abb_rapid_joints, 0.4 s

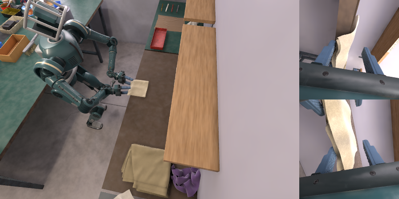R joints 64 26 -121 100 -40 -78 34, 509 -49 786, 96 26 -6, 7 0 100, 60. L joints 49 28 -102 99 -47 -70 22, 509 39 785, 97 -23 -7, 7 0 100, 60. Torso joints 334. Base. Camera 814 -810 1929, -9 52 -85, 99 17 0
T_ROB_R: MoveAbsJ [64.0,25.5,-121.0,100.0,-40.3,-77.7,34.2], vmax, fine, tool0;
T_ROB_R: g_MoveTo 59.5;
T_ROB_L: MoveAbsJ [49.2,28.1,-101.9,99.1,-46.7,-70.1,21.9], vmax, fine, tool0;
T_ROB_L: g_MoveTo 60.1;
Set_torso [333.6];
Set_base [0.0,0.0,0.0];

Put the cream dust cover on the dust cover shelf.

T_ROB_R: MoveAbsJ [65.2,27.1,-120.4,105.0,-39.3,-79.3,31.3], vmax, fine, tool0;
T_ROB_L: MoveAbsJ [50.4,29.6,-102.3,104.2,-45.2,-72.5,19.3], vmax, fine, tool0;
Set_torso [334.5];
Set_base [0.0,-0.1,0.0];
